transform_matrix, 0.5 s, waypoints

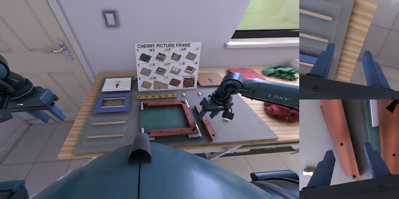R 365 -311 890, 0 1 -100, -1 100 1, 49. L 327 332 1004, 0 0 -100, -4 100 0, 46. Base. Head -4 48. Camera 108 -6 1320, 67 -5 -74, -7 -100 0
right matrix: -1.000 -0.014 0.004 0.365 -0.014 1.000 0.009 -0.311 -0.004 0.009 -1.000 0.890; gripper: 0.049
left matrix: -0.999 -0.036 -0.002 0.327 -0.036 0.999 0.001 0.332 0.002 0.002 -1.000 1.004; gripper: 0.046
base: 0.000 0.000 0.000
head: -0.068 0.834

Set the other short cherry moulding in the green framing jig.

right matrix: -1.000 -0.018 0.001 0.359 -0.018 1.000 0.007 -0.323 -0.001 0.007 -1.000 0.878
left matrix: -0.999 -0.036 -0.002 0.327 -0.036 0.999 0.002 0.333 0.002 0.002 -1.000 1.004
